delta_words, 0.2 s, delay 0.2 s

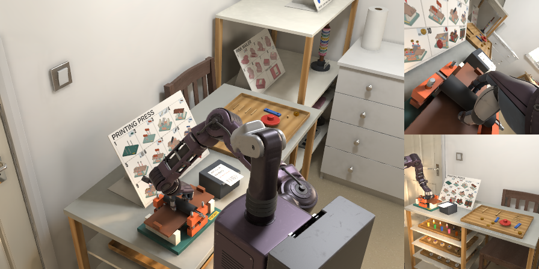R -72 1064 1187, 0 100 -1, 61 0 79, 48, tips 13 9 104, 20 69 105, 5 69 106, -9 34 52, -18 33 46. Base. Camera 1153, 0 55 84, 100 0 0

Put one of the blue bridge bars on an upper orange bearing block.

R right 10 up 44 away 2 ccw 6 close 2t500501500i500500500m500500500r500500503l500501503 B500500500
